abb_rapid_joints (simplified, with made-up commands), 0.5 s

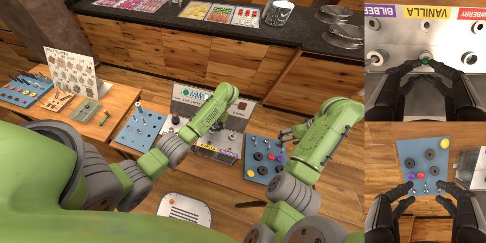R joints 24 -5 74 45 116 153 4, 494 -380 235, 0 0 -100, 4 100 0, 46, tips 18 -31 147, 18 31 146, -18 31 146, -18 -31 146. L joints -27 13 49 43 130 134 65, 534 -37 172, 0 0 -100, 4 100 0, 11, tips 18 13 146, 18 -14 146, -18 -7 144, -18 8 144. Torso joints 778. Base. Camera 102 18 832, 52 16 -84, 28 -96 0
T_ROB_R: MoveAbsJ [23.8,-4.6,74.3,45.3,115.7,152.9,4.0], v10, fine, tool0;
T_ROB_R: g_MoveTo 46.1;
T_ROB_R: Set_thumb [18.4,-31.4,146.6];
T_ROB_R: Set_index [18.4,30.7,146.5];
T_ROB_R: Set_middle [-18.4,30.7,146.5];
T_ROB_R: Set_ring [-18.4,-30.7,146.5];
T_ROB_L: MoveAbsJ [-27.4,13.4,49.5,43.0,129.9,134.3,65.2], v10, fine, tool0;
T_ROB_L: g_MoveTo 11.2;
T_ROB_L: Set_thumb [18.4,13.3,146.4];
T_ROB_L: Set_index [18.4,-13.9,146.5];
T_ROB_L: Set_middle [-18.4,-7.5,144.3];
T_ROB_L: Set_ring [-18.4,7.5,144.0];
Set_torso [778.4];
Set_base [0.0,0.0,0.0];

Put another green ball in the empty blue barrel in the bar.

T_ROB_R: g_MoveTo 46.3;
T_ROB_R: Set_thumb [18.4,-31.2,146.6];
T_ROB_R: Set_index [18.4,31.4,146.5];
T_ROB_R: Set_middle [-18.4,31.4,146.5];
T_ROB_R: Set_ring [-18.4,-31.4,146.5];
T_ROB_L: MoveAbsJ [-27.3,13.0,49.8,43.2,129.8,134.5,64.9], v10, fine, tool0;
T_ROB_L: g_MoveTo 0.0;
T_ROB_L: Set_thumb [18.3,10.3,145.4];
T_ROB_L: Set_index [18.4,-10.9,145.5];
T_ROB_L: Set_middle [-18.4,-7.2,144.2];
T_ROB_L: Set_ring [-18.4,7.0,144.1];
Set_base [0.1,0.0,0.0];
